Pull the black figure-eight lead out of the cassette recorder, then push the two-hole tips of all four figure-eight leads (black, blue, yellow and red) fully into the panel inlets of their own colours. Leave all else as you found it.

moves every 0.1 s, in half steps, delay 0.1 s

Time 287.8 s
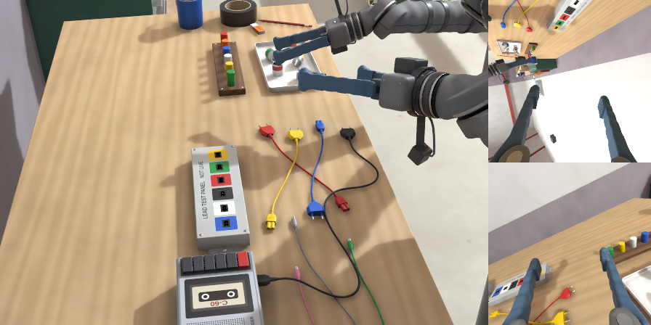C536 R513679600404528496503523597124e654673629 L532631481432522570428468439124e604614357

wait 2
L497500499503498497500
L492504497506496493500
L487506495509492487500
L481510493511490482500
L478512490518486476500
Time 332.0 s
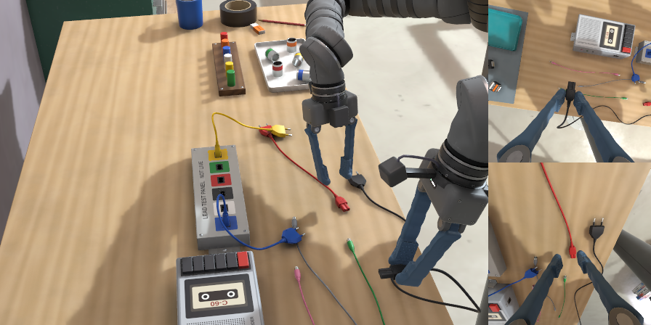C536 R542710516509597476593500536032e552652613 L551666408471596497489500599018e623622349

R506516504
R503508501
hold
hold
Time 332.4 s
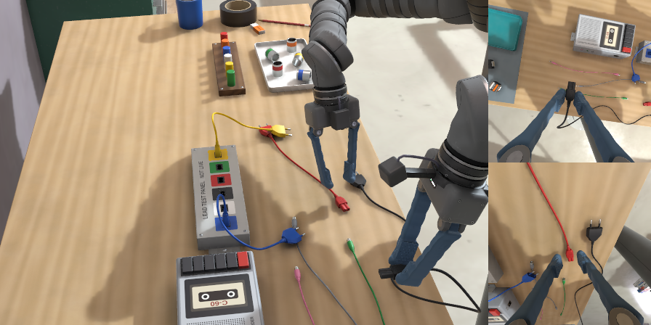C536 R543712517510596474594500535032e553653615 L551666408471596497489500599018e623622349

hold
R501506497
R501514493
R503530488500502500500
R505540487
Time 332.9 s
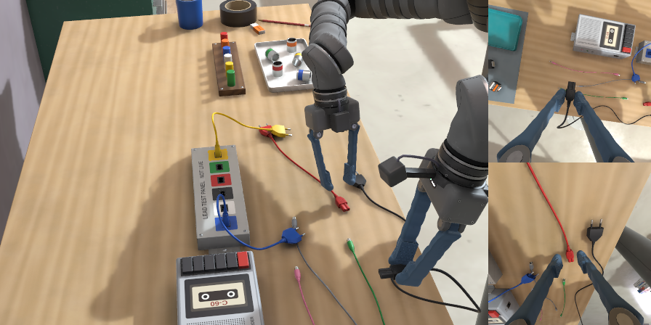C536 R543714516510596475594500535032e553654614 L551666408471596497489500599018e623622349

R504544489
R502538495
R501528497
R500518500
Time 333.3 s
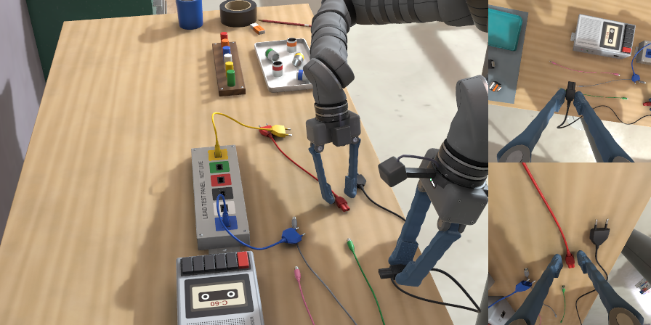C536 R544720514510596474594500534032e553658613 L551666408471596497489500599018e623622349

R500510500
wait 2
R500504500500500500490
R500504500500500500490
R500504500500500500490
hold
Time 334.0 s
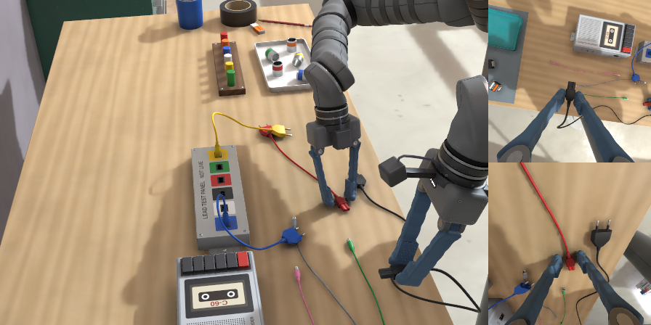C536 R544721514509596474594500534032e554659613 L551666408471596497489500599018e623622349

hold
R500504500500500500490
R500504500500500500490
R500504500500500500490
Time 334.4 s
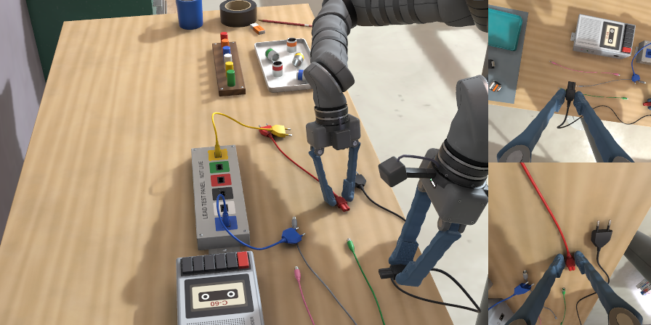C536 R544721514509596474594500534022e554659613 L551666408471596497489500599018e623622349

hold
R500502500500500500491
R500502500500500500491
R500502500500500500491
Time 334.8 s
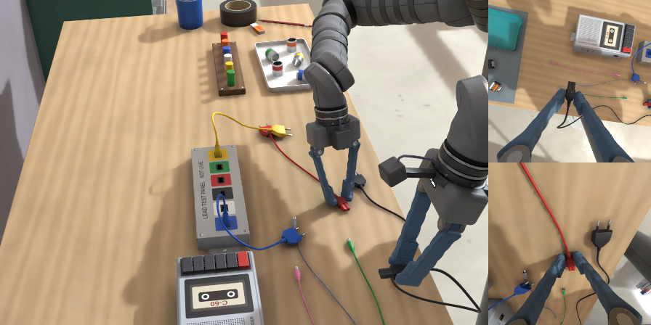C536 R544721514509596474594500534018e554659613 L551666408471596497489500599018e623622349

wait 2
R500494500503498501500
R498484501505494502500
R491462504514486507500
R484444508525476511500
R470436512537466518500
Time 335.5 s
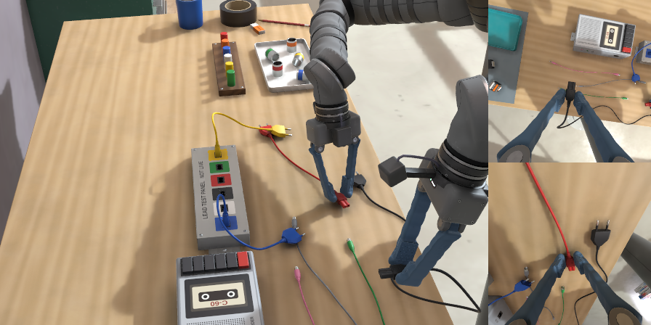C536 R542716515508598481591501541018e550655610 L551666408471596496489500599018e623622349

R457438517545458526500
R442446522550452532500
R432454525550450537500
R423460524548450542500
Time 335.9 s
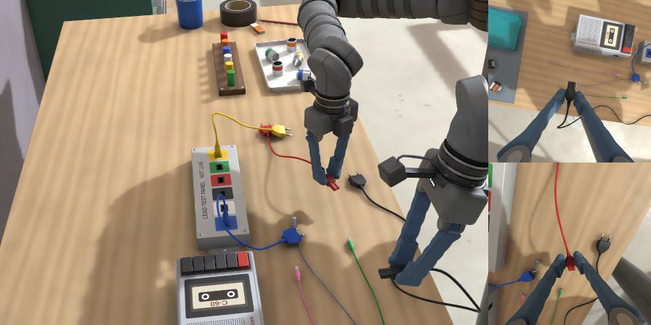C536 R534707518492599508577501563018e539643597 L551666408471596496489500599018e623622349

R419464524545450545500
R417468525541450547500
R416470523538450549500e490492478
R417472520533450553500
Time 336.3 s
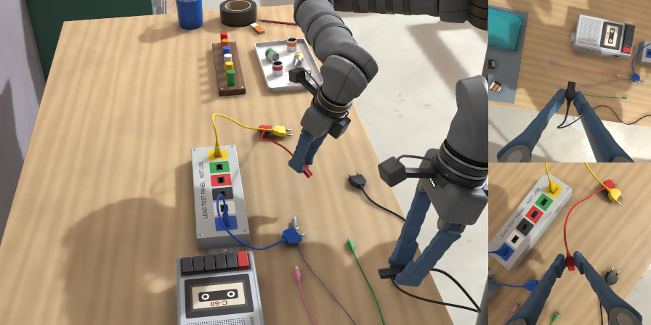C536 R520701522462589525555501584018e534637589 L551666408471596497489500599018e623622349

R416472519528448556500
R415474517522448558500
R417476516519450560500
R420478513514452560500e545548574
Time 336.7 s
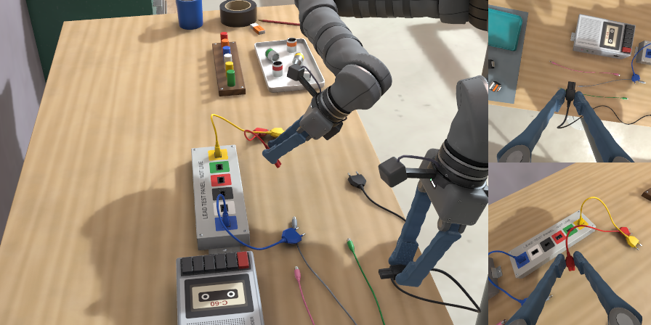C536 R505697525429568520527501596018e538645594 L551666408471596497489500599018e623622349

R421478510510452559500e546516576
R420484504506454557500e543490575
R417488496502456552500
R426498492501462541500
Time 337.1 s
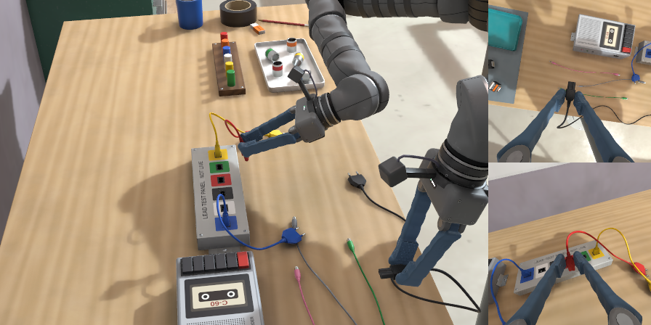C536 R491694526408540502502500600018e544647606 L551666408471596497489500599018e623622349

R438506493500472529500
R461512496
R479512497499492507500
R493510499
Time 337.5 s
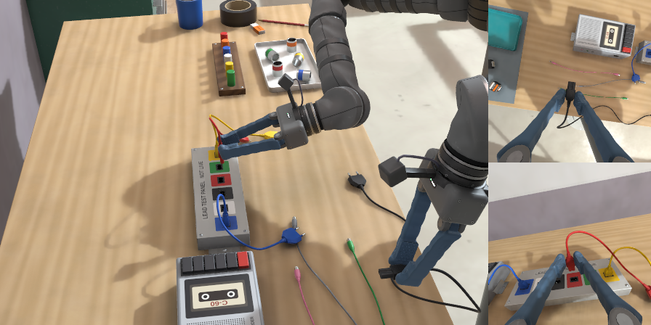C536 R483695525404528490490500599018e546646609 L551666408471596497489500599018e623622349

R497508499
hold
hold
hold
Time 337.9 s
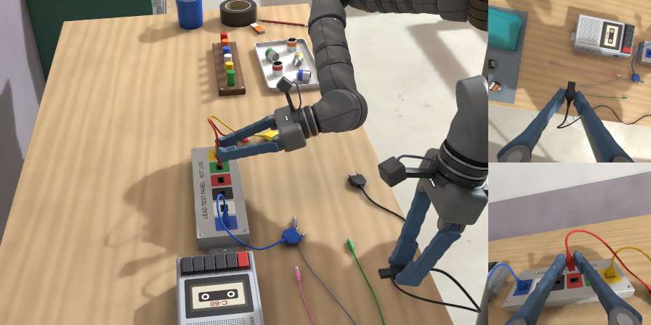C536 R483696525404527490489500599018e547646609 L551666408471596497489500599018e623622349

R500506500
R500514500
R500530500499500503500
R500544500500500504500
R500546500500500504500
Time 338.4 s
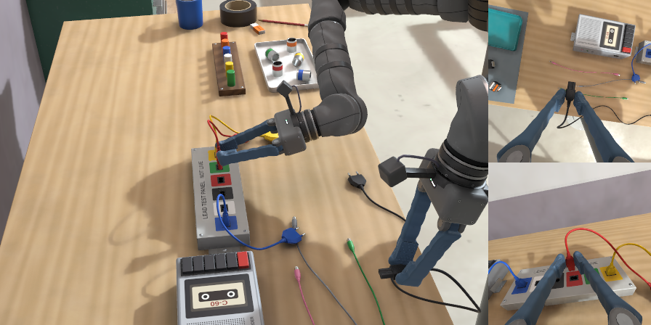C536 R483700525404526490489500599018e546649608 L551666408471596497489500599018e623622349

R500542500
R500532500e495514489
R500526500e496508491
R500518500
